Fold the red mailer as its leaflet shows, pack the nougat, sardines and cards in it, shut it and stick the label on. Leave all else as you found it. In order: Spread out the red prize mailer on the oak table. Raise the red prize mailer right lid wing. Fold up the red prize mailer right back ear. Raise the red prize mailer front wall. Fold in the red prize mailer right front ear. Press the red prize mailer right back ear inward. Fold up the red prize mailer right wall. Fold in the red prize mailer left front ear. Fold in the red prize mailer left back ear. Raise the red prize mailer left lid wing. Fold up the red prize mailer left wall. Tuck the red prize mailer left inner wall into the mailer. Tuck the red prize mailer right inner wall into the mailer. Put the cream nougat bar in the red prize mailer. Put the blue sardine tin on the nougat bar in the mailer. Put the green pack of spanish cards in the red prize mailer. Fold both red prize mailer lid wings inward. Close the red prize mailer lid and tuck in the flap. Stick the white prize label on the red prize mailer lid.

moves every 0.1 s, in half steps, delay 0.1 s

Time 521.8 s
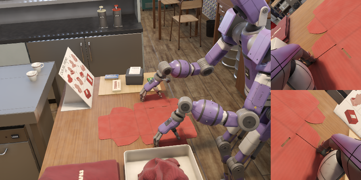C531 R518731609508599510401509490096t515488623i521606624m504608625r487607622e605695637 L529731507511599492599490514096t515512623i521394624m503391625r487393622e619695496

R567504517500514496500i500499500m500497500 L517504514500518498500
R547504511 L519504510502512498500m501504501
R532502505500504496500m500497500 L524502504
R514484503498504496500m500497501 L518486502500504498500m501504501
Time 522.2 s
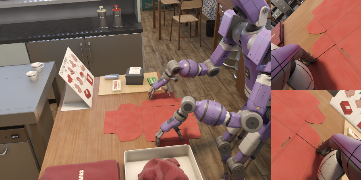C531 R528731611509599509401510496096t515488623i521606624m504606625r487607622e614698639 L533731509510599492599491505096t515512623i521394624m504392625r487393622e623695494

R496462504496504496500t500501501i500495502m500496501r500498500 L508464501498506500500m501504500
R479458504486510495500t500502501i500498501m500498500 L505462515496518504500m500501500
R472474501477518490500t500501500i500497501 L515482530493530507500m500499499
R470486499471524487500t500502501i500498501m500501500r500497500 L524498539491536511500m499498500
